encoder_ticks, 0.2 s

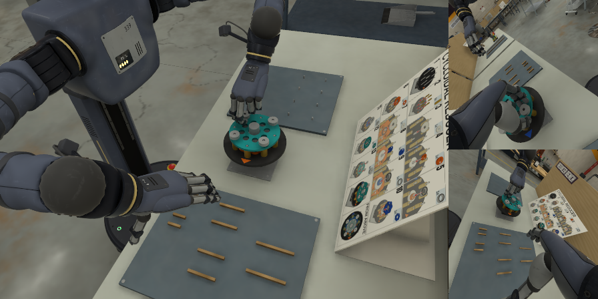R joints 112 65 -102 79 128 -79 -56, 539 -359 192, 0 0 -100, 34 94 0, 96, tips 15 -26 115, 21 119 115, 4 121 117, -12 121 113, -28 117 92. L joints 93 33 -88 101 106 -59 -22, 481 3 113, 0 1 -100, -5 100 1, 25, tips 12 -26 125, 24 -68 126, 6 -66 125, -10 -43 56, -22 -42 51. Torso joints 643. Base. Camera 830 -571 707, -41 55 -73, 85 51 -9
3324,2787,893,2947,3506,1147,1406,96,15,-26,115,21,119,115,4,121,117,-12,121,113,-28,117,92,3108,2418,1048,3193,3259,1377,1798,25,12,-26,125,24,-68,126,6,-66,125,-10,-43,56,-22,-42,51,643,0,0,2048

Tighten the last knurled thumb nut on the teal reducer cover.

3323,2787,893,2947,3506,1148,1405,96,15,-26,115,21,119,115,4,120,117,-12,121,113,-28,117,92,3172,2440,975,3292,3074,1455,2176,26,12,-26,125,24,-67,126,6,-66,125,-10,-42,58,-21,-41,51,643,0,0,2048
